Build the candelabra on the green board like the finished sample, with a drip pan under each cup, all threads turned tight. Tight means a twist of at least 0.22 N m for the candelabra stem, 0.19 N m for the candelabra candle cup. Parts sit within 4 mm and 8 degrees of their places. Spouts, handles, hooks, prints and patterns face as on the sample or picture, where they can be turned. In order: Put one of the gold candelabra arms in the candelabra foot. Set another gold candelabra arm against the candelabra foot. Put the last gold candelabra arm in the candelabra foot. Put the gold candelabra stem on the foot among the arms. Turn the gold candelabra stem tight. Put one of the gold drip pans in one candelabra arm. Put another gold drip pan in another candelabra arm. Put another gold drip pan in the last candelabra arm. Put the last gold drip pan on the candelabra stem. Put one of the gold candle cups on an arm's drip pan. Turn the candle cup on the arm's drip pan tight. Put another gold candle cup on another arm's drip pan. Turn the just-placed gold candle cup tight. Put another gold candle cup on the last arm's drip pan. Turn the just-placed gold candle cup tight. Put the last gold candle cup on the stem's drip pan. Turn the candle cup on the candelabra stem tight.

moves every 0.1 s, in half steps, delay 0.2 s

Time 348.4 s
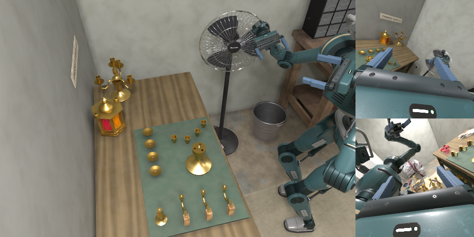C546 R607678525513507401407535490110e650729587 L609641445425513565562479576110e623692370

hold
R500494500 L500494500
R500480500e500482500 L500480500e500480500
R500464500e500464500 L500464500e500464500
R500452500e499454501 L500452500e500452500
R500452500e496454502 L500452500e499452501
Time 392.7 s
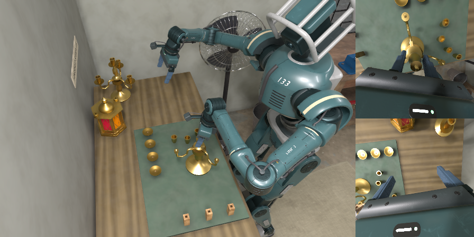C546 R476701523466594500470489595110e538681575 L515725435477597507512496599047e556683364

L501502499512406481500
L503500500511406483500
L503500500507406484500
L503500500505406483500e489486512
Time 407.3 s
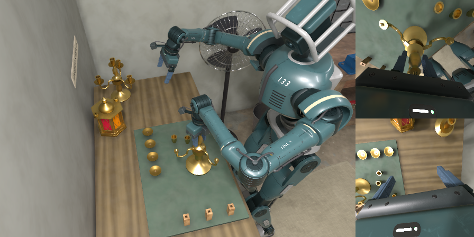C546 R476701523466594500470489595110e538681575 L516726435500600502566499575039e552679369

L501500501499388499500
L500500500500388500500
L500500500500390500500
L500500500500388500500
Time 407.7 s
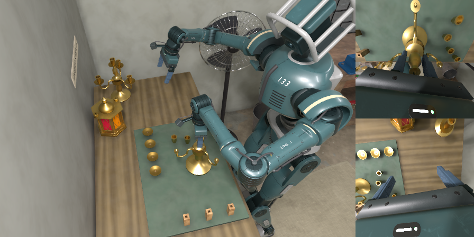C546 R476701523466594500470489595110e538681575 L516726435500600501478499598039e551680370

L500500500500388500500
L500500500501388499500
L500500500501388499500
L500500500500396500500
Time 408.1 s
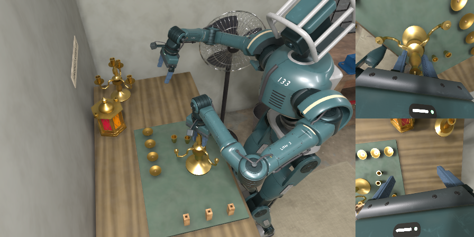C546 R476701523466594500470489595110e538681575 L516726435500600501419499559039e552682370

L500500500499436499500
L500500500500476500500
L500500500500496500500
L501500499500500500477
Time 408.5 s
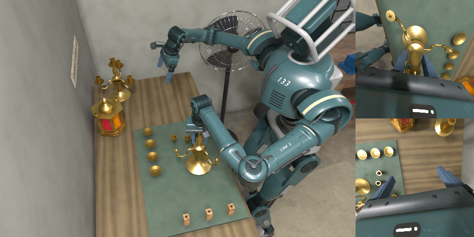C546 R476701523466594500470489595110e538681575 L516726435500600501400500502039e552684370

hold
hold
hold
L501500499500508500500
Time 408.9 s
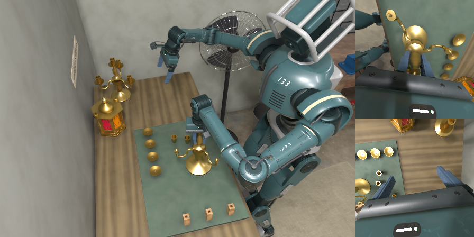C546 R476701523466594500470489595110e538681575 L516726435500600501400500502028e552684370

L500502500500548500500
L500502500500588500500
L501502501500608500500
L503502500500610500500
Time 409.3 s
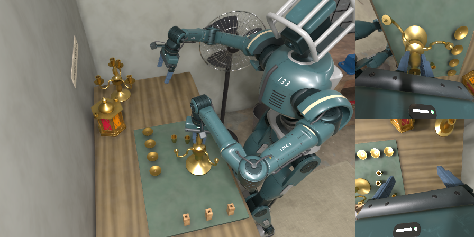C546 R476701523466594500470489595110e538681575 L516726435500600501406500535027e552683370

L503502500500612500500
L503502500501612501500
L503502500501612501500
L503502500501612501500
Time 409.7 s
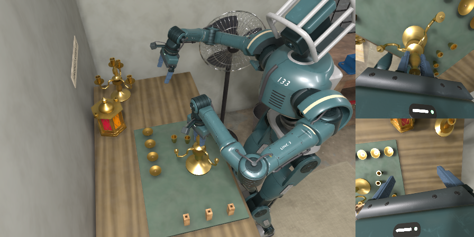C546 R476701523466594500470489595110e538681575 L516726435501600501453499588027e552681370

L503502500501612501500
L503502500501612501500
L501504499501612501500
L501504499501612501500
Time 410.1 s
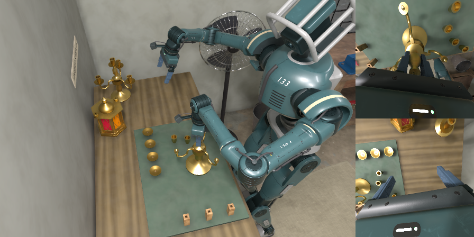C546 R476701523466594500470489595110e538681575 L516726435501600501543499590027e551679370

L501504499501612501500
L501504499501612501500
L501504499503612500500
L501504499503612500500
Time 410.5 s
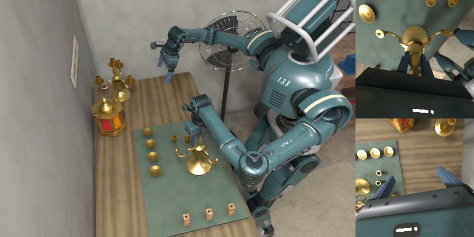C546 R476701523466594500470489595110e538681575 L516726435500600500596500529027e551677369

L501504499503612500500
L501504499503612500500
L501504499503612500500
L501504499501612499500
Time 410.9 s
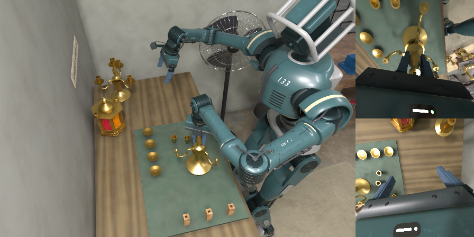C546 R476701523466594500470489595110e538681575 L516726435500600500586500449027e551676369

L500504500501610499500
L500504500501612499500
L500504500501612499500
L500504500501612499500
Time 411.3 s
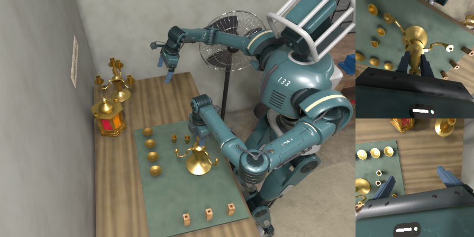C546 R476701523466594500470489595110e538681575 L516726435500600501531501405027e551675369

L500504500501612499500
L500504500500604500500
L500504500500566500500
hold
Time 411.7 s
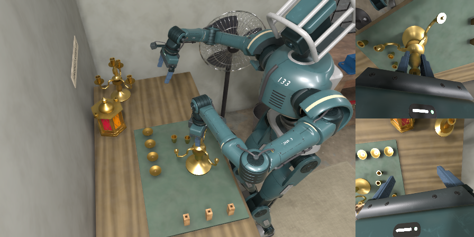C546 R476701523466594500470489595110e538681575 L516726435500600501451501413027e551674369

hold
hold
L500500500500500500500
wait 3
L500500500500500500512
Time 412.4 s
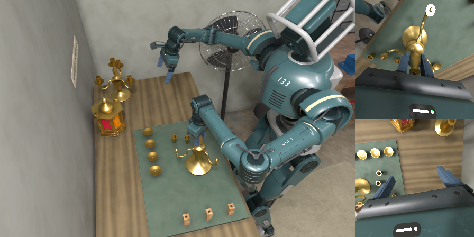C546 R476701523466594500470489595110e538681575 L516726435500600501435501424027e551674369

hold
hold
hold
L500500500500482500500
L500502500500440500500
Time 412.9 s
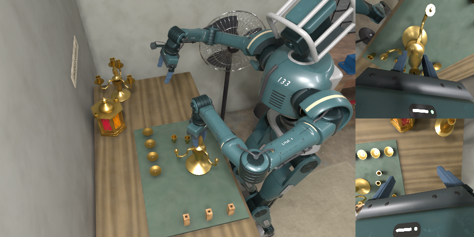C546 R476701523466594500470489595110e538681575 L516726435500600501434501424039e551674369

L500502500501404499500
L500502500501390499500
L500500500500388500500
L500498500500388500500
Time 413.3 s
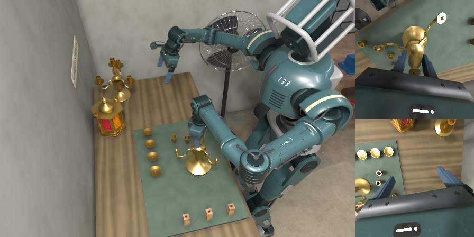C546 R476701523466594500470489595110e538681575 L516726435500600502479502402039e551675369

L500498500500388500500
L500500500500388500500
L500502500501390499500
L500500500501390499500
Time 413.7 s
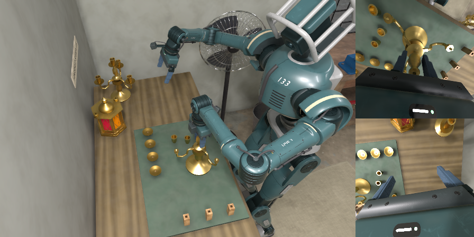C546 R476701523466594500470489595110e538681575 L516726435500600501558501419039e551676369

L500500500500388500500
L500500500500388500500
L500500500500388500500
L500500500500388500500e500500500
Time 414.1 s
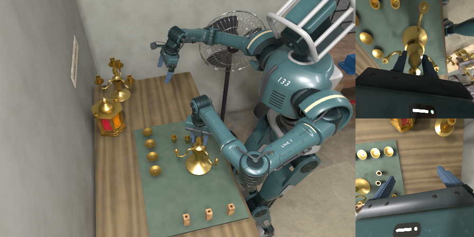C546 R476701523466594500470489595110e538681575 L516726435500600501599500488039e551678369

L501500501501388499500
L500500500501388499500
L501500499499388499500
L500500500499390499500
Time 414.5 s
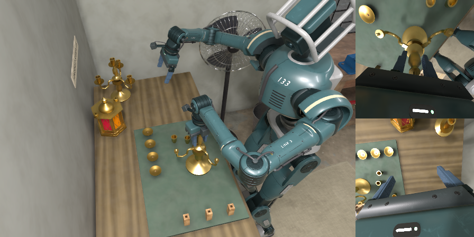C546 R476701523466594500470489595110e538681575 L516726435500600502576499565039e552678369

L500500500500388500500
L500500500500388500500
L500500500500388500500
L500500500500388500500
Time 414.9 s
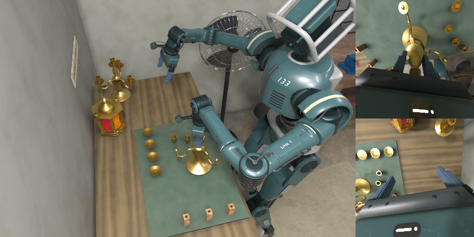C546 R476701523466594500470489595110e538681575 L516726435500600501513499599039e552680369

L500500500500388500500
L500500500500390500500
L500500500501390499500
L500500500501388499500e501502499
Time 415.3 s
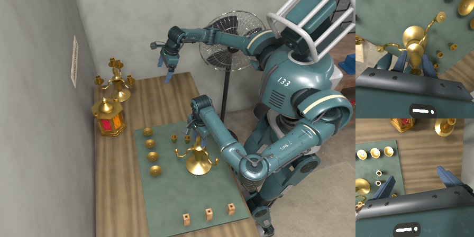C546 R476701523466594500470489595110e538681575 L516726435500600501435499576039e552682369

L500502500499404499500
L500500500499448499500
L500500500500484500500
hold
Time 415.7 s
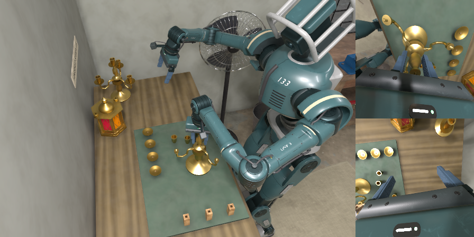C546 R476701523466594500470489595110e538681575 L516726435500600501400500504039e552683370

L500500500500500500477
hold
hold
hold
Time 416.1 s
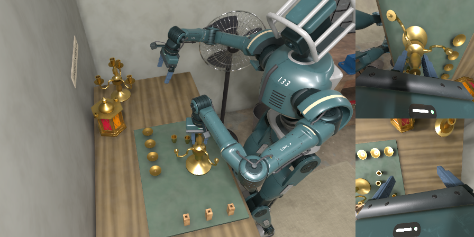C546 R476701523466594500470489595110e538681575 L516726435500600501400500501037e552683370

hold
hold
L501500499500518500500
L501502499500560500500
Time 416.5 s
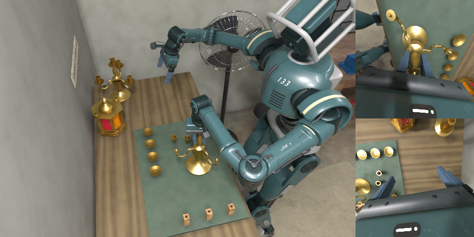C546 R476701523466594500470489595110e538681575 L516726435500600501400500501027e552683370

L501502501500596500500
L501502501500610500500
L503502500500612500500
L503502500501614501500
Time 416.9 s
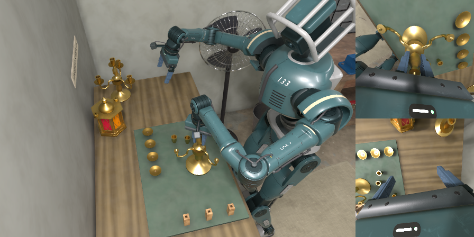C546 R476701523466594500470489595110e538681575 L516726435500600501418500557027e552681370

L503502500501614501500
L503502500501614501500
L503502500501614501500
L503502500501612501500
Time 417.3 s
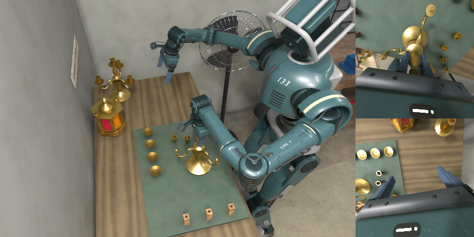C546 R476701523466594500470489595110e538681575 L516726435500600501488499599027e551679370

L501502499501612501500
L501502499501612501500
L501504499501612501500
L501504499501612501500
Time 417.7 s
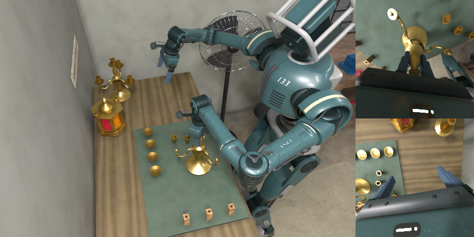C546 R476701523466594500470489595110e538681575 L516726435500600501565499576027e551678369

L501504499501614501500
L501504499501614501500
L501504499503614500500
L501504499503612500500
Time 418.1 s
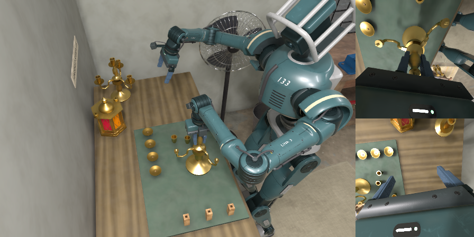C546 R476701523466594500470489595110e538681575 L516726435500600500599500514027e551677369

L501504499503600500500
L501504499501572499500
L501504499501550499500
L501504499501540499500
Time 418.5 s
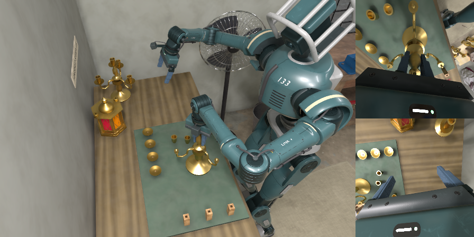C546 R476701523466594500470489595110e538681575 L516726435500600501582500442027e551675369

L501504499501538499500
L501504499501538499500
L501504499501550499500
L501504499501578499500
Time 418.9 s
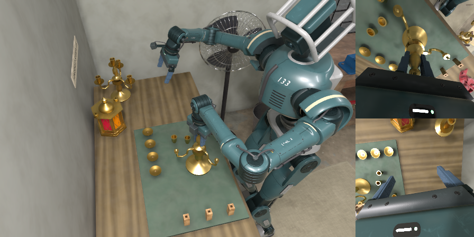C546 R476701523466594500470489595110e538681575 L516726435500600501561501421027e551675369

L501504499500600500500
L500504500500610500500
L500504500500612500500
L500504500500614500500
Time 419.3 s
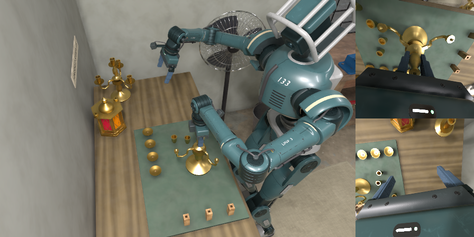C546 R476701523466594500470489595110e538681575 L516726435500600501505501400027e551674369

L500504500500596500500
L500504500500554500500
hold
hold
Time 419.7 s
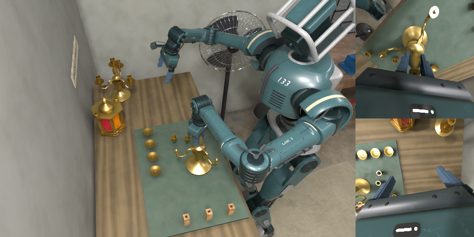C546 R476701523466594500470489595110e538681575 L516726435500600501437501422027e551673369

L500500500
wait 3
L500500500500500500512
hold
hold
